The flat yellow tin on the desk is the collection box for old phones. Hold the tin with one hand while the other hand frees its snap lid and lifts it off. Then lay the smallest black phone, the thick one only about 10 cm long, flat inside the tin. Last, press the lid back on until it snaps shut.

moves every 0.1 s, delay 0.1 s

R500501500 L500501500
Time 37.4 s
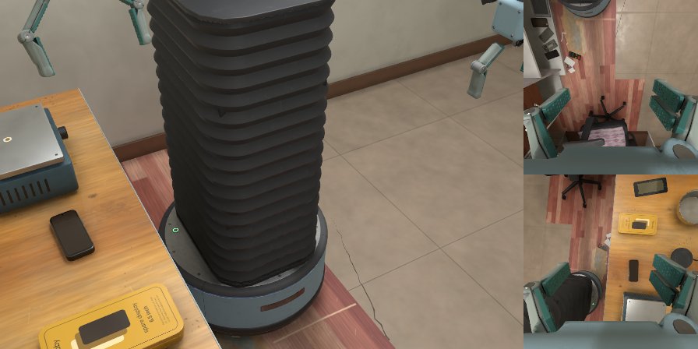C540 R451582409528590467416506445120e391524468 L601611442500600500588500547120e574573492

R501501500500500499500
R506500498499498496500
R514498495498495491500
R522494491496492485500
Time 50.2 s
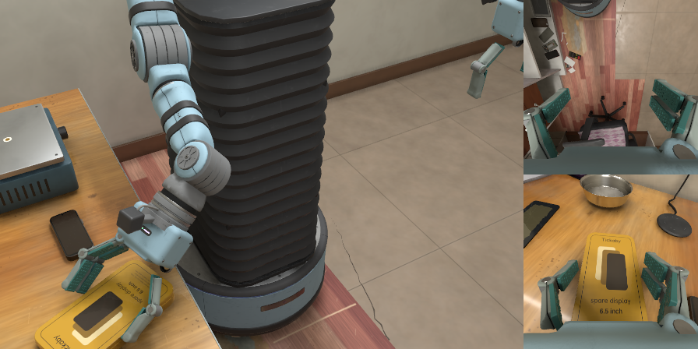C540 R450649361443557441424489564101e463601450 L601611442500600500588500547120e574573492

hold
hold
R500501500500500500473
hold
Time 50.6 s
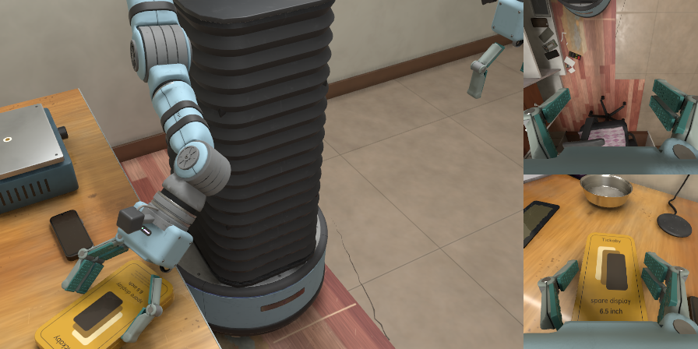C540 R450649361443557441424490564101e463601450 L601611442500600500588500547120e574573492

hold
hold
hold
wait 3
R500489500
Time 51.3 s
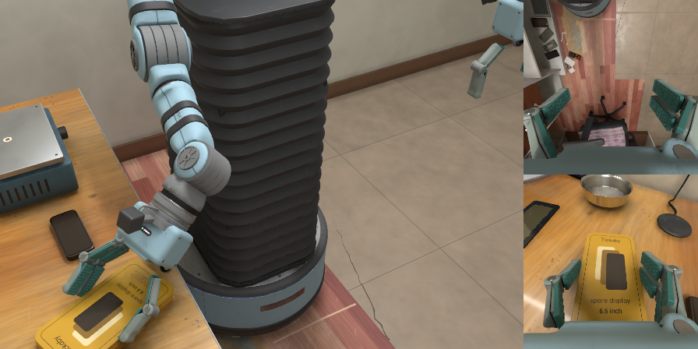C540 R450649361443557441424489564092e463600450 L601611442500600500588500547120e574573492

R500477500
R500471501
R499472501
R499483500
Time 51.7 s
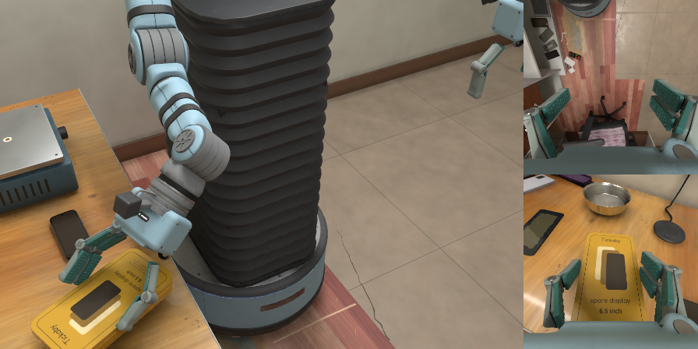C540 R451641361444558441423490563092e462603451 L601611442500600500588500547120e574573492

R499495499
hold
R500500500
hold
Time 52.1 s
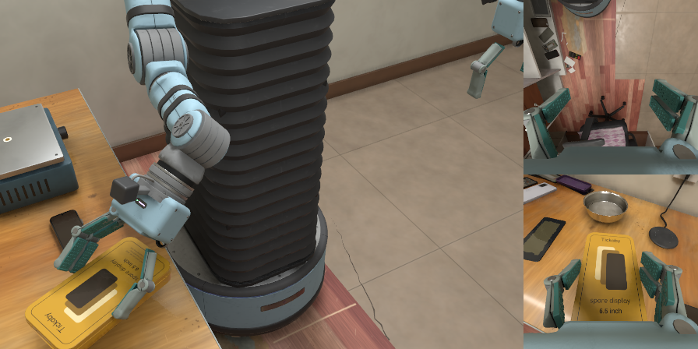C540 R450636361443557441424489564092e462603451 L601611442500600500588500547120e574573492

hold
R501501500497498501500 L497503501499498505500
R504501500494496501500 L493506501499495510500
R508502501490493502500 L490507502499493513500
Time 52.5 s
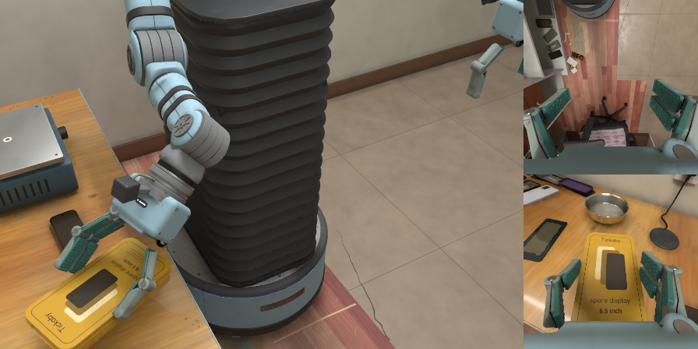C540 R451636361444555438422491563092e461603452 L600612442495600499587505549120e575573492

R510502502487491502500 L488506503499492515500
R512501504485489502500 L486506503499492517500
R513499506484488501500 L486505503499491517500
R513498509484488501500 L486503504499491517500
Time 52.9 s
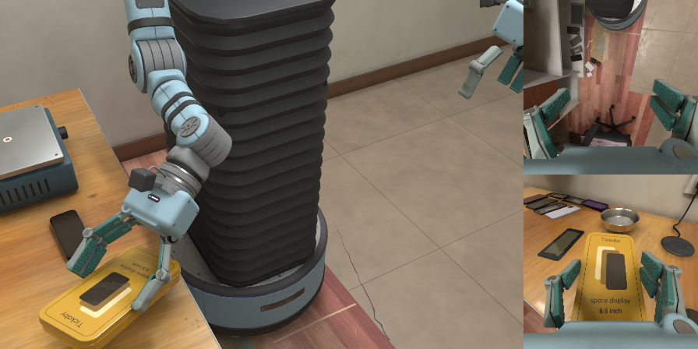C540 R456636362452541422415500552092e459612460 L595614443473596497577523559120e578571494

R514497512485487501500 L486503504500491517500
R514495514486486501500 L486503504501491517500
R514493515486486500500 L486502504501491517500
R514492516487485499500 L485502504501491518500
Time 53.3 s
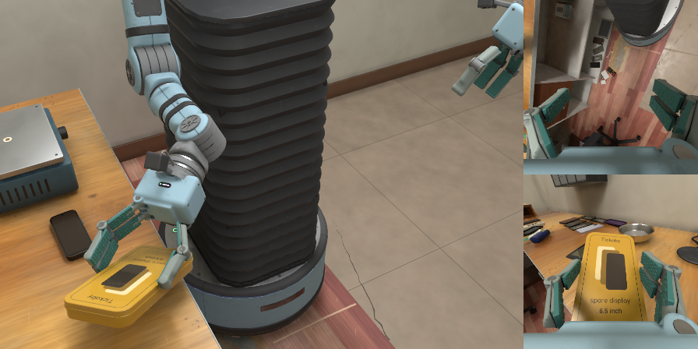C540 R462634367469522408406508534092e454620473 L589615444451587492561540569120e582573497

R514492517488485499500 L486502504502492517500
R514491519488484500500 L486502505502492518500
R514491519489483500500 L486501504502492517500
R515491519491482500500 L486501504503492517500
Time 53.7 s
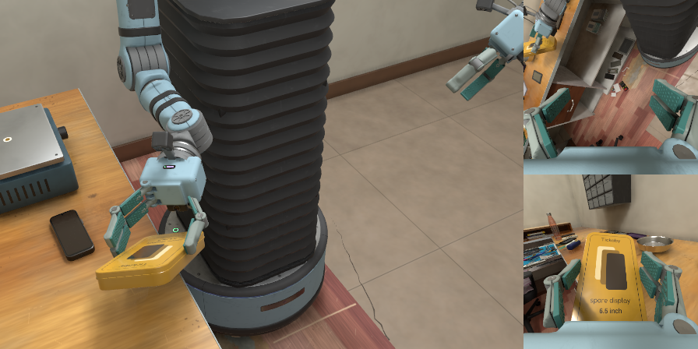C540 R468630375491506401401512510092e447625485 L582615445432573487540550577120e584576500

R516490519492482500500 L486500505503493517500
R517490520493481501500 L486500506504493518500
R518491520494481502500 L487500506504493518500
R518492521495481502500 L487500506504494518500
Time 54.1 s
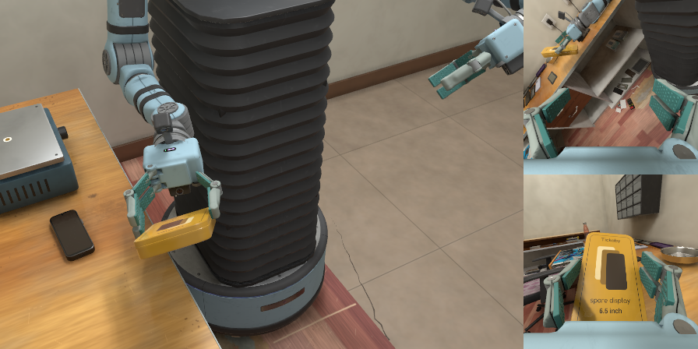C540 R475626384518496402402511482092e438626493 L576615447418554483518553583120e586582503

R518492521496481503500 L486500506504495518500
R519492521496480504500 L485499507505496518500
R520490521496480504500 L486499508505496518500
R521490521497480504500 L486499509505497519500
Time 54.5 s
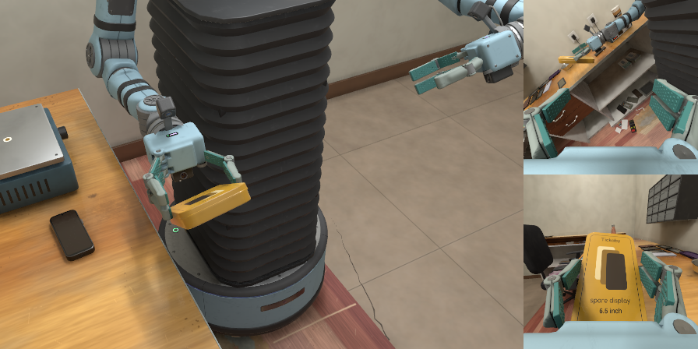C540 R483622393544492411411505456092e429625496 L571614450408534479498549587120e585588507

R520491521497481504500 L486498510505498519500
R521490521497481504500 L485498511506498519500
R521489521497480504500 L485499511505499518500
R520489522498480504500 L485500511505500519500
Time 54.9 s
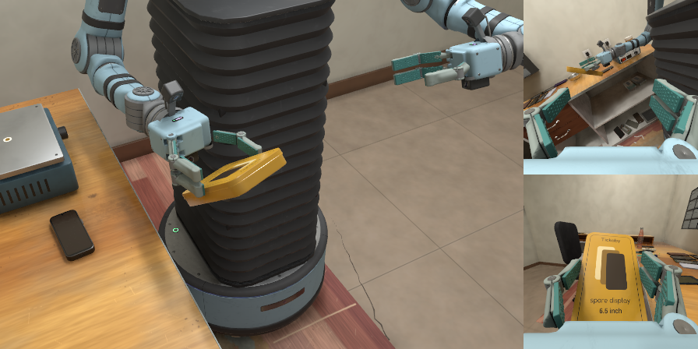C540 R491619400564492424423499436092e423623496 L565613453404513477484540590120e583597512

R520490523499480504500 L485499510505499519500
R520490522499480505500 L485499509505499519500
R521489523500480505500 L485500509504499519500
R521489524501480505500 L486501508504498519500
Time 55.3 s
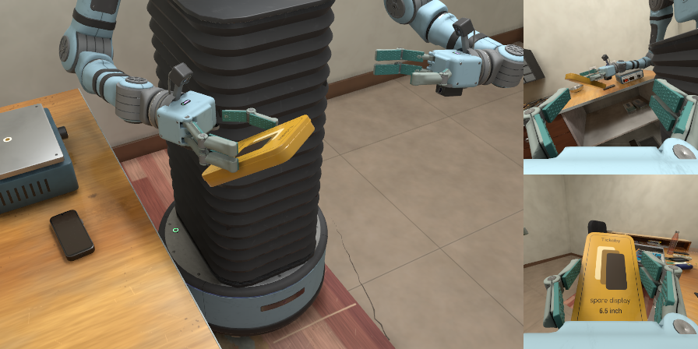C540 R501613411586496448448492415092e419621492 L558612458404486475472525593120e578605517

R520489524501481505500 L487501507505498519500
R520489524502481505500 L487501506505497519500
R519489524502481506500 L487501505504497518500
R519488526502481507500 L485498504504497518500
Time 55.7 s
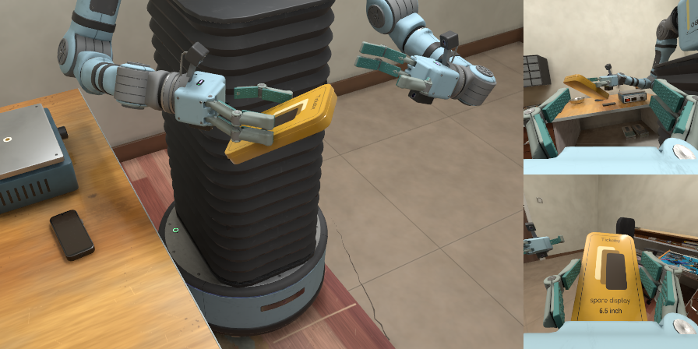C540 R510609421596504473473492404092e420620486 L553612460412463469464509593120e571613523

R519487527502481508500 L482495501504497518500
R519486528502482508500 L480492497503498512500
R519485528501482509500 L481490494501500506500
R518485529500482509500 L488493496
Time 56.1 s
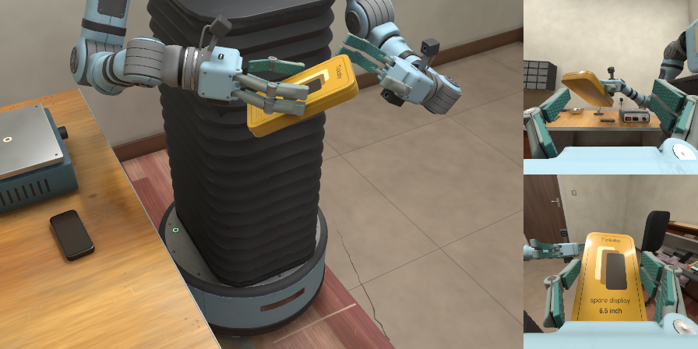C540 R517604432599514496497493400092e428620478 L546610460422449464460496591120e561620529

R518484529500482510500
R518481531499482510500
R516481530497483509500
R512484524497487508500
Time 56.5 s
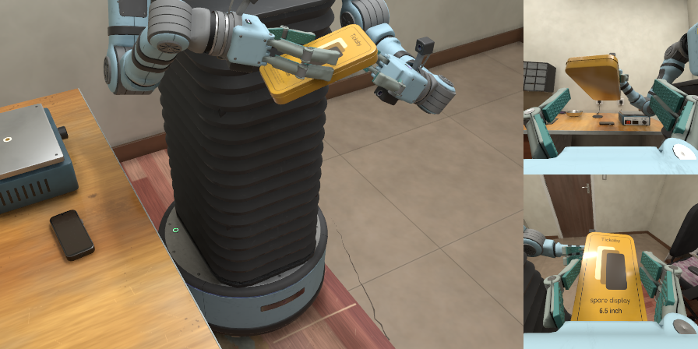C540 R526596446593530523525494403092e445619471 L543608459423447464460496592120e559621529

R508488518498490506500
R503494509499494503500
R501498503
hold
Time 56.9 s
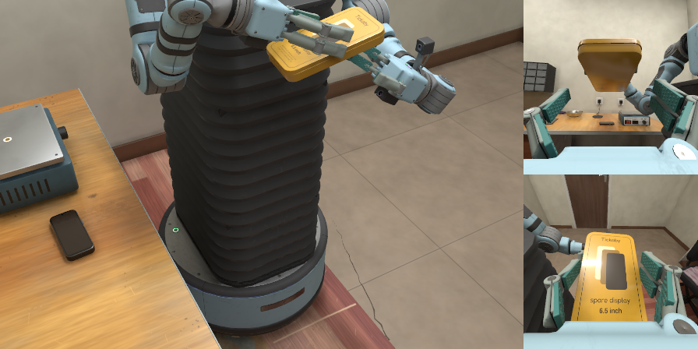C540 R529592452587537533537494407092e458616467 L543608459423447464460496592120e559621529

hold
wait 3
L500502500
hold
hold
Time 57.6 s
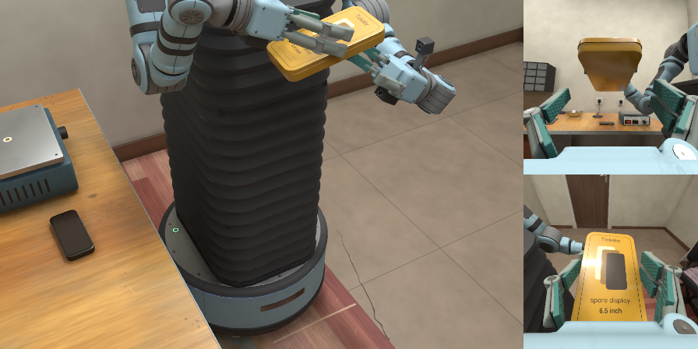C540 R529592452587537533537494407092e458616467 L543608459423448464460496592120e559621529

hold
L493497497500500500486
L487493494
L482489491501499499500
L479487490
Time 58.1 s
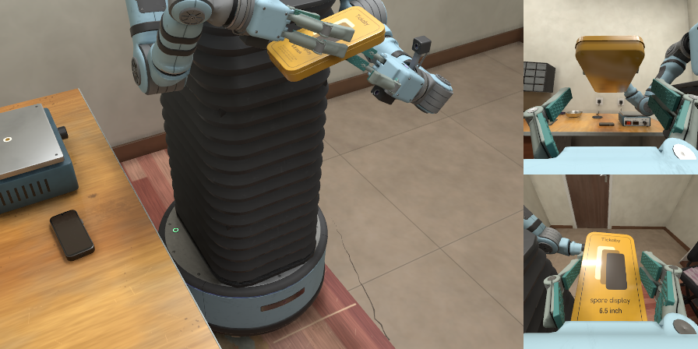C540 R529592452587537533537494407092e458616467 L541606458423448464460496592111e557621529

L482490492
L488493495
L494496497
hold
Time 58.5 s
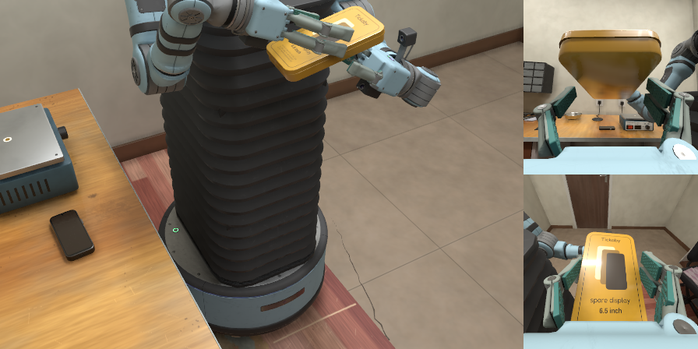C540 R529592452587537533537494407092e458616467 L534602454422449463460496591106e551622528

hold
L500501501500500500466
hold
hold
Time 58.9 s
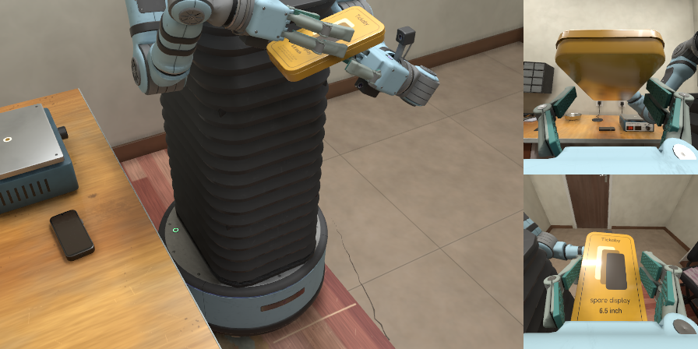C540 R529592452587537533537494407092e458616467 L533601454423449463460496591104e550622528

hold
hold
hold
R493493494
R486485485 L500501500
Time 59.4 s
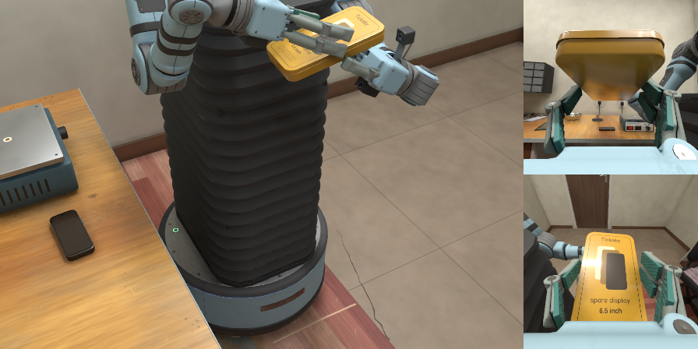C540 R529592452587537533537494407092e458616467 L533601454423449463460495591091e550622528

R476481474 L504503498498498500500
R470481467500501499500 L508504493497494499500
R470489462502505496500 L511504490497491499500
R475500461503510492500 L514504489497489499500
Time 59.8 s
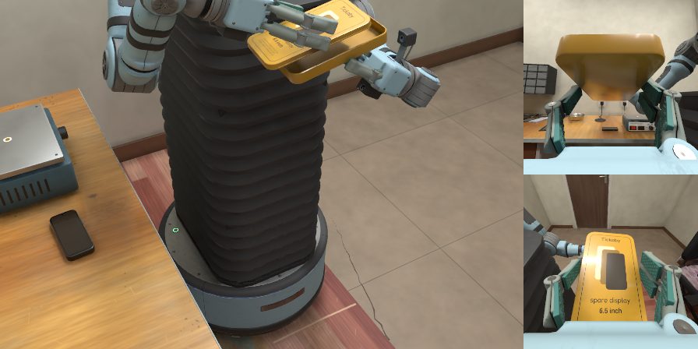C540 R520584443587537533537494407092e446609455 L534602453424448461456498590091e551622528

R483512468503515490500 L515505490497488499500
R489519474502517490500 L515505489497488499500
R493522479501517490500 L515504489497488499500
R494523480500518490500 L515505489497488499500
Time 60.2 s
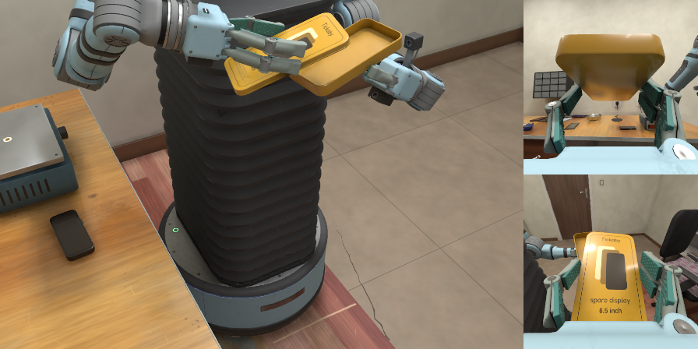C540 R512587428595525517519494402092e427608458 L541603448430447452442503581091e554621528

R493523481499518490500 L515505489497488499500
R492521483497518490500 L515505489497488498500
R491520484497518491500 L515505489497488498500
R491519485497518492500 L515504490497488499500
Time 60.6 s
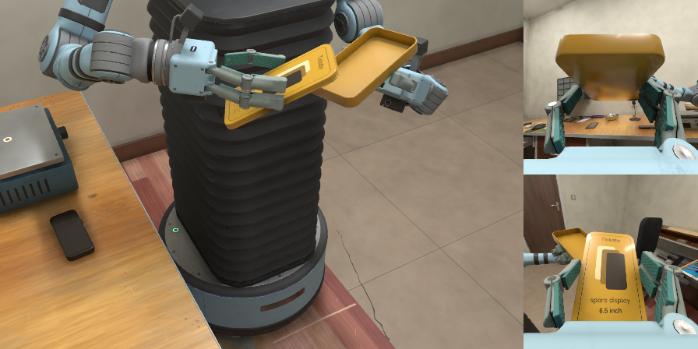C540 R509596420599510492493491401092e418612470 L547605443438446443429509570091e556621527

R491518485497518492500 L515504490497488499500
R490517485497519492500 L515505489497487499500
R489516485498519493500 L514504489497487499500
R488515486499519494500 L514504490498488499500
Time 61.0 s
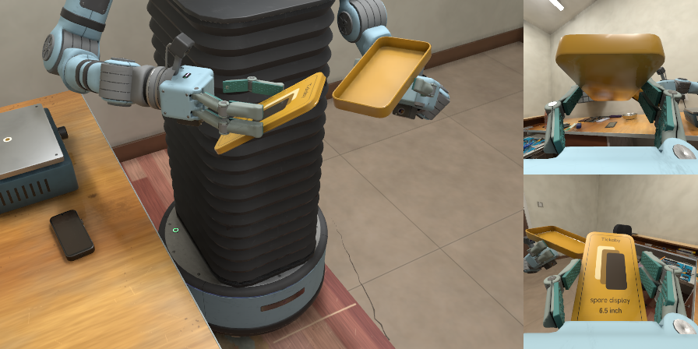C540 R505602414595499470470489405092e416617481 L553606439446444437419513558091e557620525

R487515486500519494500 L515504490498488499500
R486514487500519494500 L514505490498488499500
R486513487501519494500 L511504492499490499500
R486513487503520494500 L508503494500493499500
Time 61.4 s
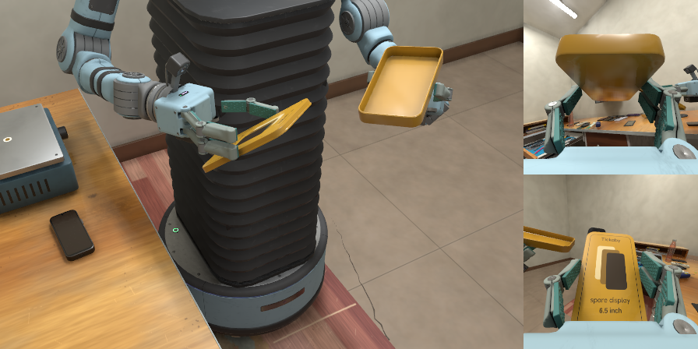C540 R499608408581489443442492419092e419621490 L560608434458442430410517540091e558619523

R485514487504520494500 L504502497
R485512487503519494500 L502501499500499500500
R485513487504519494500
R485514487505519494500
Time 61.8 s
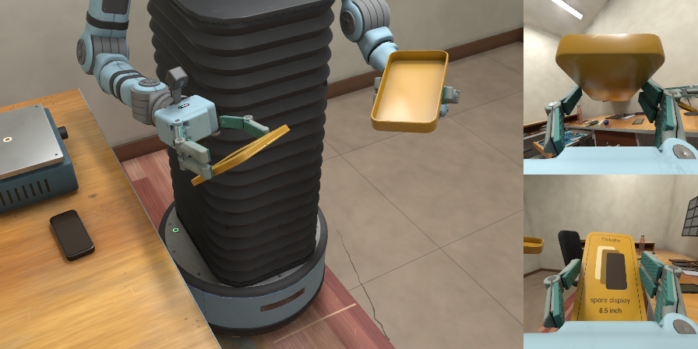C540 R494612403564486425424500435092e426624498 L562609432462443427408518534091e558618523

R485513488505519494500
R485514488505519494500
R486514488505519495500
R486514487506519496500
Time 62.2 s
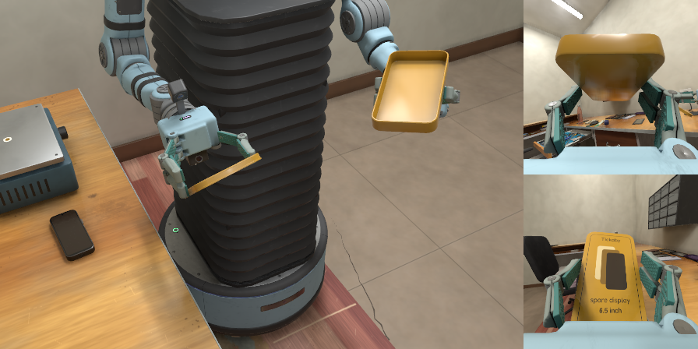C540 R487617397540486410410511458092e436627502 L562608432462443427408518534091e558618523

R487515488507519497500
R488515488507519498500
R489515489508519498500
R490515489509518499500
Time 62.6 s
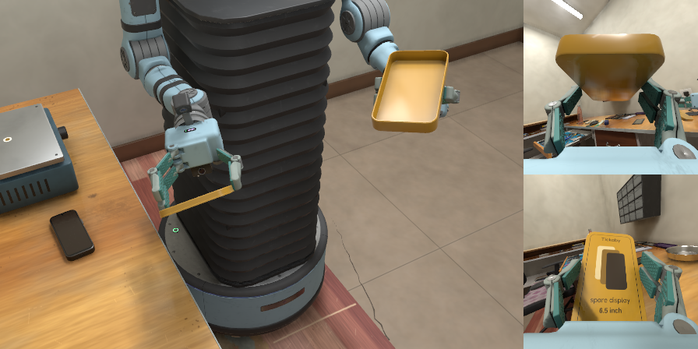C540 R482622392514492401403518485092e446628501 L562608432462443427408518534091e558618523

R492515489510518499500
R493515490511517499500
R494515491512517500500
R494515491513516500500
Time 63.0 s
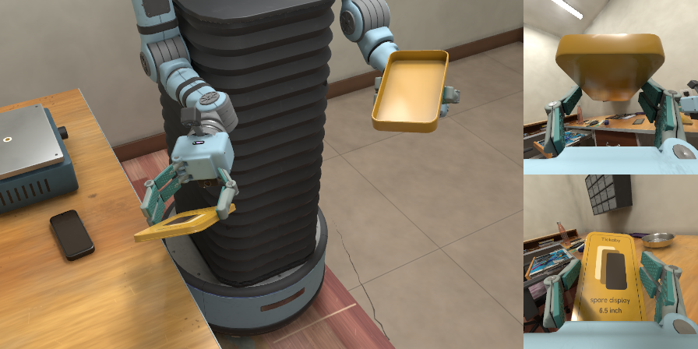C540 R477628387488504401403520513092e457627496 L562608432462443427408518534091e558618523

R495515492514516500500
R495515492514515499500
R495513493514515499500
R495512494515514499500
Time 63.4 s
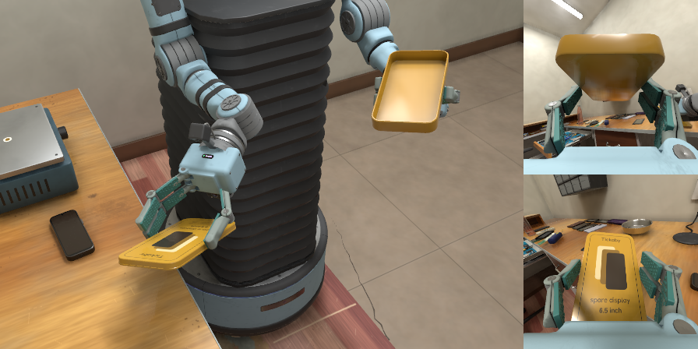C540 R474635382463524410410515541092e466623486 L562608432462443427408518534091e558618523

R495511495515514499500
R494509496515514499500
R492507498515514498500
R491506500514514498500
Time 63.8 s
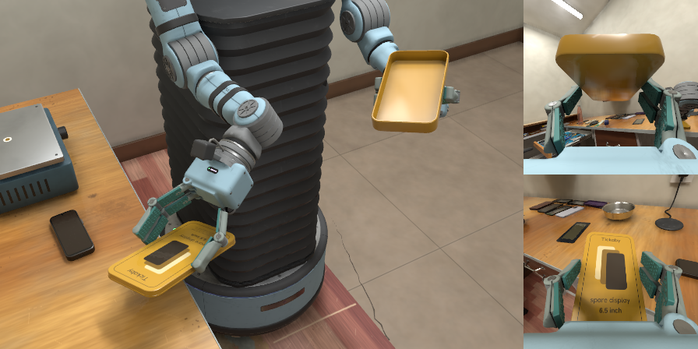C540 R472639380446541427421505561092e472616474 L562608432462443427408518534091e558618523

R491507502514514498500
R491510504513513499500
R494520503510509499500
R497530502505505499500
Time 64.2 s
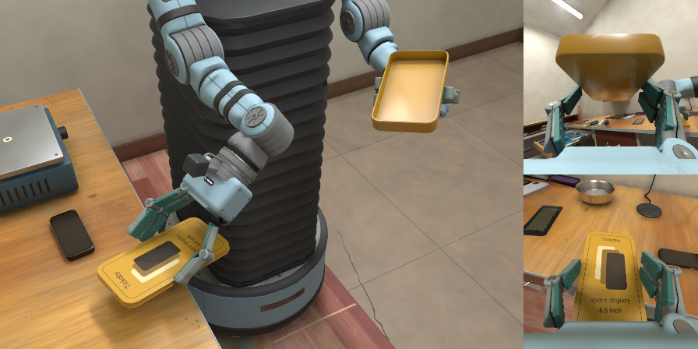C540 R468642380435554446433494574092e475607462 L562608432462443427408518534091e558618523

R499525501
R501515501
R501507500
hold
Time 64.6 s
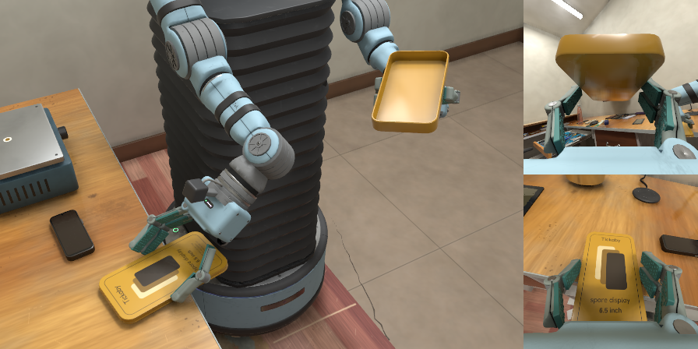C540 R467651381432557454439489578092e477602457 L562609432462443427408518534091e558618523

hold
hold
hold
R500503500500500500527
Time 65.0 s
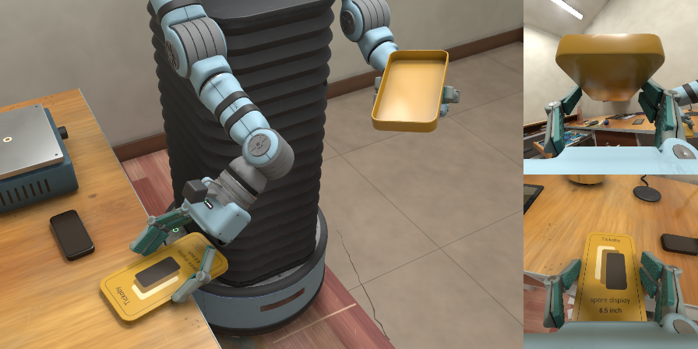C540 R467652381432557454439490578092e477602457 L562608432462443427408518534091e558618523

hold
hold
hold
R500498500
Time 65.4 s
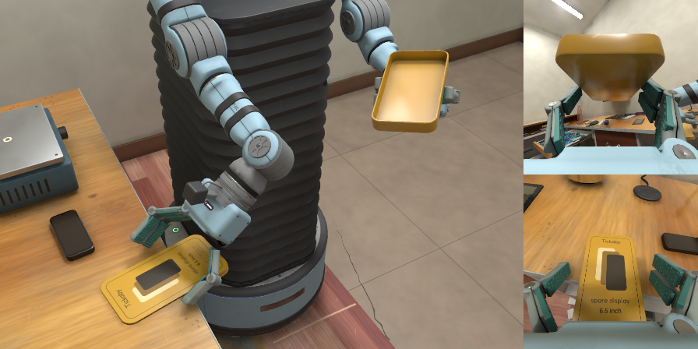C540 R467653381432557454439490578119e477602457 L562608432462443427408518534091e558618523

R502488502
R501478505
R488476511500502500500
R474480517500504501500
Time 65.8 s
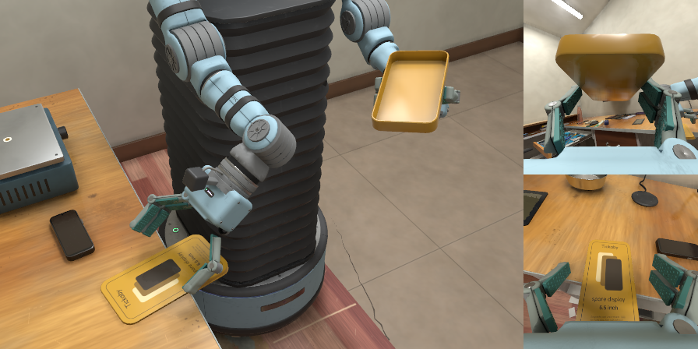C540 R467646382433558454438490578120e476605459 L562609432462442428408518534091e558618523

R464487521500505502500
R460494523500505501500
R457497524500505501500
R458497524500505502500
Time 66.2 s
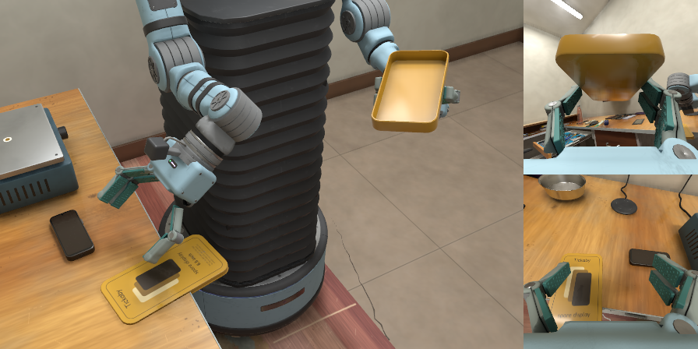C540 R452640391431559457442491581120e466615468 L562608432462442428408518534091e558618523

R458497524500504502500
R459497523499504501500
R467497519
R476498514500503502500
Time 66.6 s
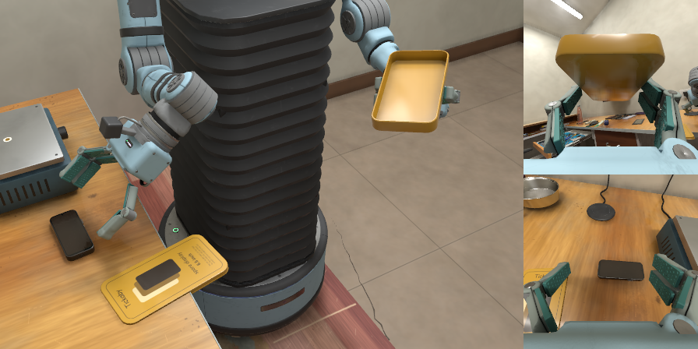C540 R435638401429558459445492583120e450622475 L562608432462442428408518534091e558618523

R487499508
R495501502
hold
R500501500
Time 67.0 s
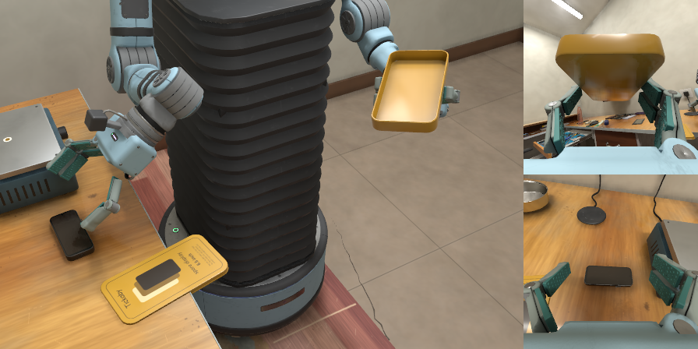C540 R431638404428557461447491584120e444622477 L562608432462443427408518534091e558618523

R500502501
R497509499
R494516497
R493520497501501500500
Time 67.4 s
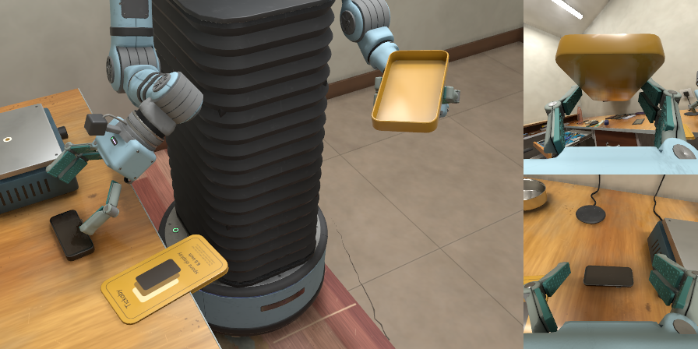C540 R430639404428557461447491584120e444622477 L562608432462443427408518534091e558618523

R493521497
R495520498
R497518499
R499514500
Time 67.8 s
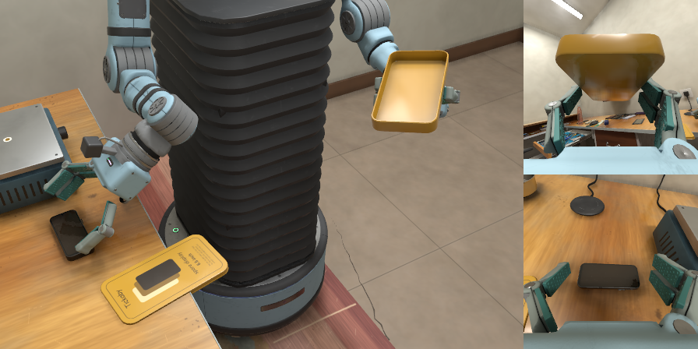C540 R427649402427557462448490585120e442622477 L562609432462443427408518534091e558618523

R499510500
R499506500
hold
hold
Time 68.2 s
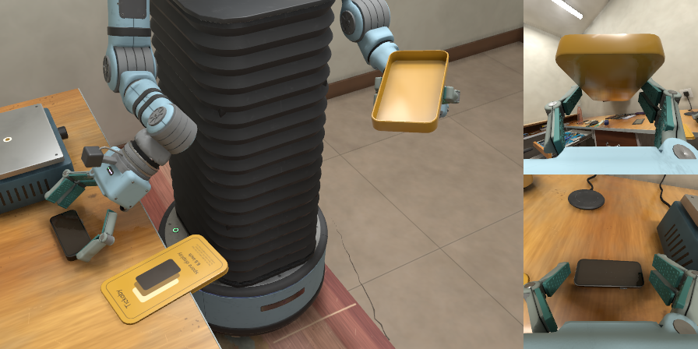C540 R427652402427557462448490585120e442623478 L562608432462443427408518534091e558618523

hold
R500501500500500500465
hold
hold
hold
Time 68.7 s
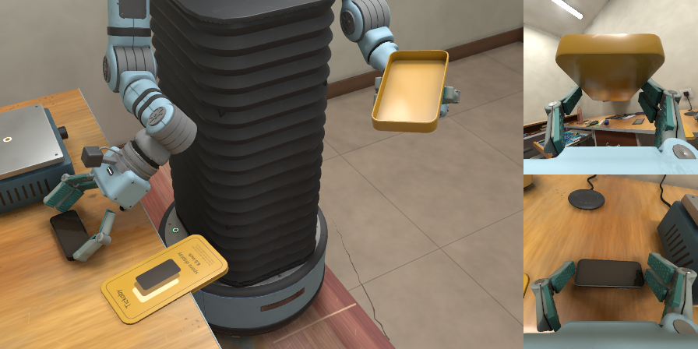C540 R427652402427557462448490585109e442623478 L562608432462443427408518534091e558618523

hold
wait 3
R500478500
R501456499499499500500
R504453498497497501500
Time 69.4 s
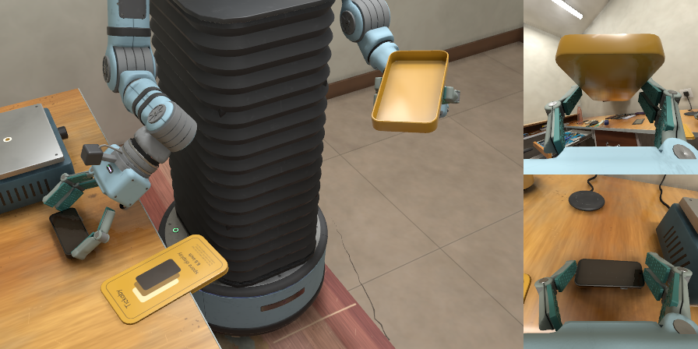C540 R427651402427557462448490585104e442622478 L562609432462443427408518534091e558618523

R507460497494495502500
R512473495491491503500
R515487495489488504500
R517494496487487504500
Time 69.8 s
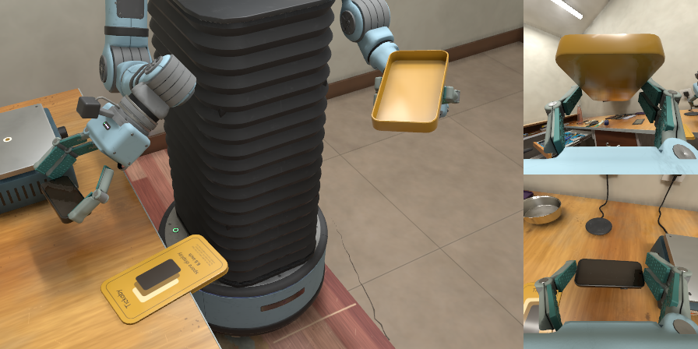C540 R429632401430554453442495581104e441622477 L562608432462442427408518534091e558618523

R518496498486486503500
R518495500486486503500
R518494501486486503500
R518493501486486502500
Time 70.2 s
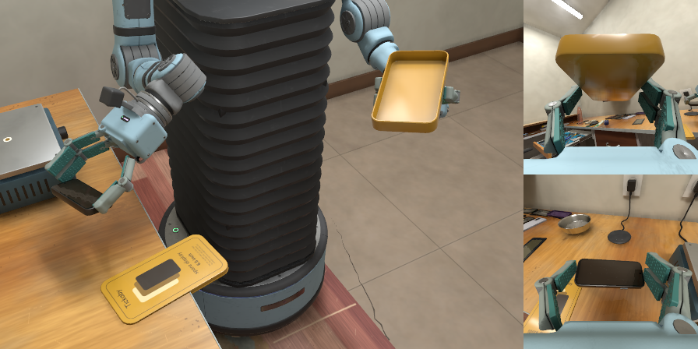C540 R437629399439540432427505569104e443626489 L562608432462443427408518534091e558618523

R518492502486486502500
R518490503486486503500
R518490504487485503500
R519490504487485502500
